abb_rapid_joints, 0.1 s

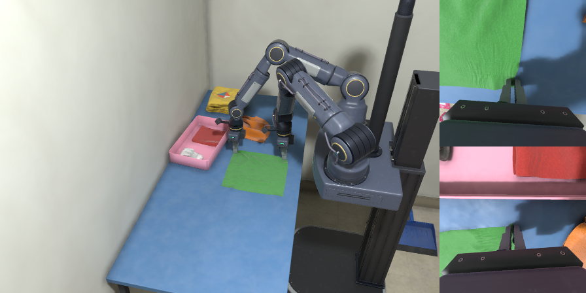R joints -4 71 -7 78 -19 33 19, 544 -143 13, 0 5 -100, -1 -100 -5, 6. L joints -45 82 2 87 -25 34 70, 310 -146 14, -9 5 -99, -1 -100 -5, 7. Torso joints 591. Base. Camera 190 1301 1159, 23 -76 -60, -96 -26 -3
T_ROB_R: MoveAbsJ [-4.0,70.7,-7.1,77.9,-19.4,33.4,18.6], vmax, fine, tool0;
T_ROB_R: g_MoveTo 5.7;
T_ROB_L: MoveAbsJ [-45.1,81.9,2.1,87.4,-25.5,33.8,70.3], vmax, fine, tool0;
T_ROB_L: g_MoveTo 7.4;
Set_torso [590.7];
Set_base [0.0,0.0,0.0];

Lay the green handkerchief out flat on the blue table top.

T_ROB_R: MoveAbsJ [-3.9,71.1,-6.9,77.6,-19.2,33.4,18.5], vmax, fine, tool0;
T_ROB_R: g_MoveTo 4.2;
T_ROB_L: MoveAbsJ [-44.9,82.2,2.0,87.4,-25.4,34.1,70.1], vmax, fine, tool0;
T_ROB_L: g_MoveTo 4.6;
Set_base [-0.1,0.0,0.0];
